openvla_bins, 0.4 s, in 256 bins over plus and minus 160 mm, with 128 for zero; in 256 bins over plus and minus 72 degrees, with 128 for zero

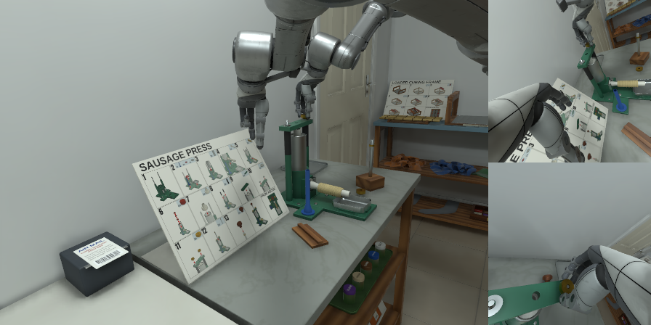R 209 -168 1075, 7 95 30, -18 -29 94, 25, tips 15 28 134, 29 68 135, 7 71 136, -11 46 60. L 37 -62 797, 8 95 30, 11 29 -95, 89, tips 10 2 134, 26 -104 136, 7 -103 135, -11 -44 71. Base. Camera 1202, -7 -95 -30

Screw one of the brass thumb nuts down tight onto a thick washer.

129 109 124 128 127 128 74 127 124 128 128 133 128 128 132 128 128 128 129 181 114 162 127 119 126 146 130 118 128 128 139 128 128 139 128 128 128 128 128 128 128
